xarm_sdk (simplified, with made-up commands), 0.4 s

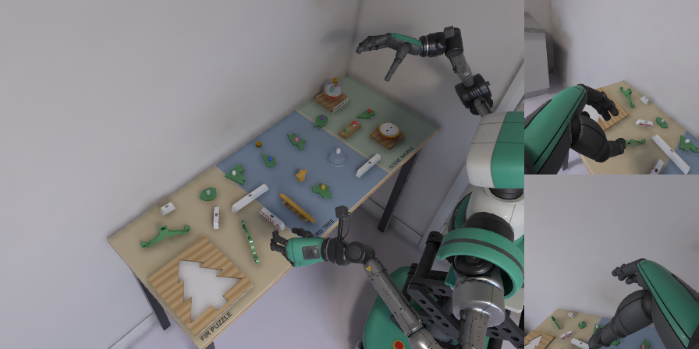R 521 -159 481, 42 75 -51, 90 -25 36, 96, tips 15 -12 123, 21 106 124, 4 106 125, -13 107 122, -28 104 102. L 525 345 253, 65 -46 -61, -61 -79 -6, 36, tips 15 -20 124, 24 -71 126, 6 -72 125, -10 -40 66, -22 -39 60. Base. Camera 284 886 1235, 32 -54 -78, -86 -51 0
right.set_servo_cartesian([520.8, -159.2, 481.0, 145.3, -51.2, 102.7])
right.set_gripper_position(850)
right.move_thumb(15.0, -12.0, 123.1)
right.move_index(21.1, 105.6, 124.2)
right.move_middle(4.0, 106.3, 125.3)
right.move_ring(-12.5, 106.7, 121.6)
right.move_little(-28.1, 104.4, 102.2)
left.set_servo_cartesian([525.0, 344.9, 252.8, -174.2, -52.3, -42.6])
left.set_gripper_position(321)
left.move_thumb(15.1, -20.5, 124.4)
left.move_index(23.8, -71.3, 125.7)
left.move_middle(5.8, -72.2, 125.4)
left.move_ring(-10.1, -40.2, 66.4)
left.move_little(-21.5, -38.9, 59.9)
base.move(0.0, 0.0, 0.0)

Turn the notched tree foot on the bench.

right.set_servo_cartesian([520.5, -159.2, 481.2, 145.3, -51.3, 102.7])
left.set_servo_cartesian([581.1, 338.0, 164.5, -177.3, -47.4, -40.9])
left.set_gripper_position(298)
left.move_thumb(15.1, -22.6, 124.4)
left.move_index(23.8, -71.5, 125.4)
left.move_middle(6.8, -71.5, 125.1)
left.move_ring(-10.1, -40.2, 66.2)
left.move_little(-20.6, -39.0, 59.6)
